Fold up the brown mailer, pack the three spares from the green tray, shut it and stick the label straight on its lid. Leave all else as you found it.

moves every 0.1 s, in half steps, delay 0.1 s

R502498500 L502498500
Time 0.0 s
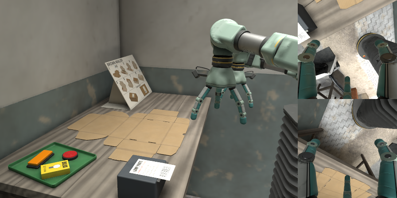C517 R600588522500600500476500403142t500418647i571541647m429541647e635544581 L555569430500600500523500597142t500582647i571459647m429459647e597522374

Lt500492503i496502502m504502502
Lt500463510i487506506m512507506
Lt500431507i466516510m532519510
Lt500408489i448526507m550530507
Lt500421476i458521504m540524504
Lt500452478i474513500
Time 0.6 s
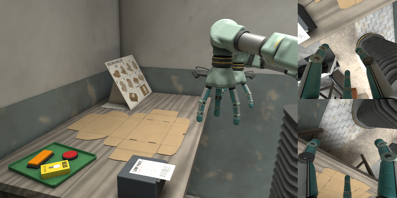C517 R600588522500600500476500403142t500418647i571541647m429541647e635544581 L555569430500600500523500597065t500518655i544472656m455474656e597522374

Lt500481488m509505500
Li494503500m505503500
Lt500495495i494503499m506504499
Rt500508503i497498502m503498502 Lm506504499
Rt500537510i482491507m517490507 Li496502499
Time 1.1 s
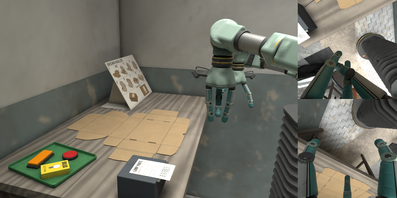C517 R600588522500600500477500403142t500418647i571541647m429541647e635544581 L555569430500600500523500597033t500470633i517486656m481490656e597522374

Rt500569507i462482510m536479510
Rt500592489i451476507m547472507 Lt500499500
Rt500580476i456479503m543474502
Rt500548478i472486499m527484499
Rt500519488
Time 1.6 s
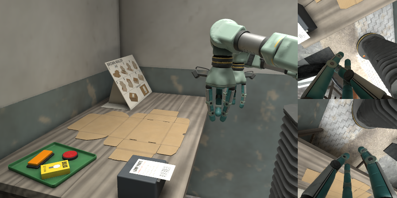C517 R600588522500600500477500403035t500511646i527520657m472516657e635544581 L555569430500600500523500597030t500466630i513487655m485492656e597522374

Rt500509493
hold
B503502499
B510506498
B519512496
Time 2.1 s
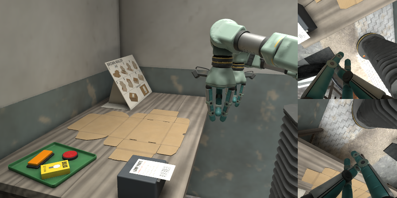C517 R600587522500600500476500403030t500534630i513513655m484508655e634544581 L555569430500600500523500597030t500466630i513488655m485492656e596522374

B529518495
B539524493
B546529491
B551532490
B554533489
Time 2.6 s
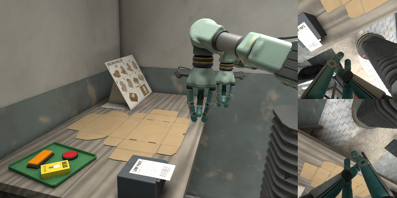C517 R584588519500600500475500403030t500534630i513513655m485508655e620544577 L537569428500600500525500597030t500466630i513488655m485492656e577522371

B556534489
B555533489
B552532490
B547528491
B540525492
